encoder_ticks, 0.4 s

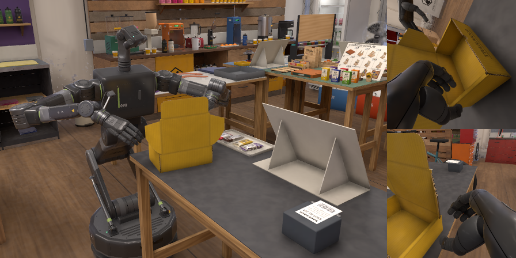R joints 81 67 -68 119 70 -38 64, 525 -155 148, 12 65 -75, 98 6 21, 44, tips 15 18 124, 21 76 125, 4 77 126, -13 76 122, -28 79 109. L joints 76 47 -51 100 92 -71 -60, 553 156 115, 45 -5 -89, 11 99 0, 33, tips 15 -23 124, 21 -71 125, 4 -71 125, -13 -72 122, -27 -74 109. Torso joints 188. Base. Camera 1794 -678 643, -80 50 -32, 53 84 -2
2971,2810,1274,3401,2850,1619,2772,44,15,18,124,21,76,125,4,77,126,-13,76,122,-28,79,109,2915,2580,1467,3181,3097,1236,1370,33,15,-23,124,21,-71,125,4,-71,125,-13,-72,122,-27,-74,109,188,0,0,2048

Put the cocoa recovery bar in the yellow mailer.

2972,2811,1275,3403,2851,1618,2772,44,15,18,124,21,76,125,4,77,126,-13,76,122,-28,78,109,2941,2631,1462,3222,3103,1225,1542,70,15,-2,124,21,-91,125,4,-92,125,-13,-91,122,-27,-93,108,187,0,0,2048
